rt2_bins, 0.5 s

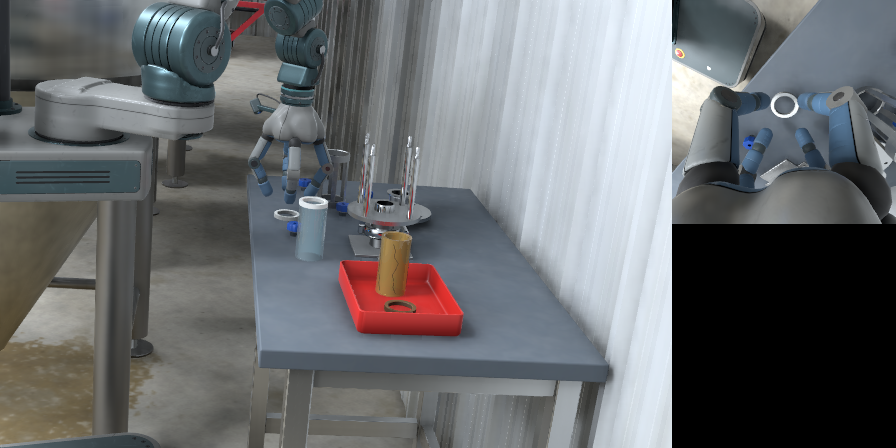R 445 71 55, 0 0 -100, 97 -25 0, 56, tips 0 -38 158, 37 0 158, 0 37 158, -37 0 158. Camera -151 -1603 577, 36 88 -31, 93 -35 10

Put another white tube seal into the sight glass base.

0 129 128 114 128 128 128 166 128 128 128 128 128 128 128 128 128 128 128 128
